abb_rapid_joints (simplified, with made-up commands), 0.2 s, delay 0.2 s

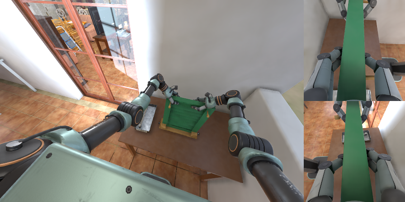R joints 49 8 37 56 -92 -7, 645 -135 393, 2 78 -63, 100 -1 1, 14, tips 0 -14 145, 12 17 146, -12 17 146. L joints 51 -9 38 40 -84 3, 646 -19 394, 0 -71 -70, -100 1 -2, 14, tips 0 14 145, 12 -17 146, -12 -17 146. Torso joints 938. Base. Head 17 50. Camera 122 22 981, 62 19 -76, 29 -96 0
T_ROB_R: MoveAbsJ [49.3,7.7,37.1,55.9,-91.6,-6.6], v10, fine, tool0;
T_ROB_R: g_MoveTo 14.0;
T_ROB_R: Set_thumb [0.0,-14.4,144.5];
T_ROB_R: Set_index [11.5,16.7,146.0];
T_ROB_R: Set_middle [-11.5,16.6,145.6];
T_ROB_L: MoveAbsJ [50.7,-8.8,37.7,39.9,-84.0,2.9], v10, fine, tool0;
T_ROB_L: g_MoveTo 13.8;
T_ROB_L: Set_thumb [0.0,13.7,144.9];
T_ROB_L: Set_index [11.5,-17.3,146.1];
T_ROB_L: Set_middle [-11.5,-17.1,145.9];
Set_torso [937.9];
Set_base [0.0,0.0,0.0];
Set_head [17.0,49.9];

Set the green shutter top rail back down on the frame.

T_ROB_R: MoveAbsJ [51.8,7.4,29.7,54.8,-89.2,-9.8], v150, fine, tool0;
T_ROB_R: g_MoveTo 0.0;
T_ROB_R: Set_thumb [0.0,4.8,135.3];
T_ROB_R: Set_index [11.5,-1.0,138.8];
T_ROB_R: Set_middle [-11.5,1.2,140.0];
T_ROB_L: MoveAbsJ [52.9,-8.5,31.1,40.1,-81.2,0.8], v150, fine, tool0;
T_ROB_L: g_MoveTo 0.0;
T_ROB_L: Set_thumb [0.0,-7.8,134.6];
T_ROB_L: Set_index [11.5,0.0,139.5];
T_ROB_L: Set_middle [-11.5,-0.5,139.5];
Set_torso [936.5];
Set_base [0.0,0.1,0.0];
